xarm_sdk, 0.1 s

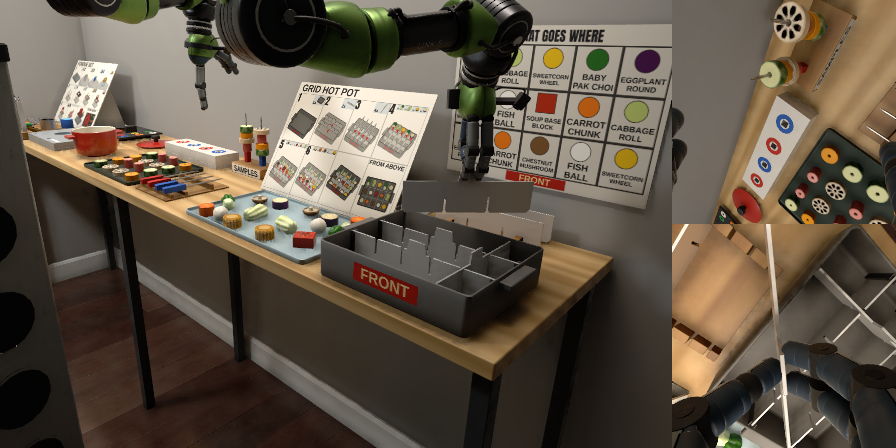R 485 -433 167, -7 -5 -100, -86 -50 9, 0, tips 0 -9 144, 12 7 146, -12 6 146. L 705 293 252, 53 10 -84, -84 -5 -54, 126, tips 0 75 145, 12 -74 147, -12 -74 147. Base. Camera -344 -616 369, 83 44 -35, 47 -88 1
right.set_servo_cartesian([484.6, -432.8, 167.0, 175.0, -0.7, -59.5])
right.set_gripper_position(0)
right.move_thumb(0.0, -8.7, 144.3)
right.move_index(11.5, 6.7, 146.2)
right.move_middle(-11.5, 6.3, 146.1)
left.set_servo_cartesian([705.2, 293.3, 252.1, -147.4, 3.4, -84.7])
left.set_gripper_position(850)
left.move_thumb(0.0, 75.2, 145.4)
left.move_index(11.5, -74.1, 146.5)
left.move_middle(-11.5, -74.1, 146.5)
base.move(0.0, 0.0, 0.0)

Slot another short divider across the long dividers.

right.set_servo_cartesian([453.7, -431.6, 166.3, 174.6, -0.3, -47.0])
right.move_thumb(0.0, 2.2, 139.3)
right.move_index(11.5, -2.0, 142.2)
right.move_middle(-11.5, -1.9, 142.3)
left.set_servo_cartesian([705.4, 293.3, 251.9, -147.3, 3.4, -84.7])
base.move(-0.1, -0.1, 0.0)
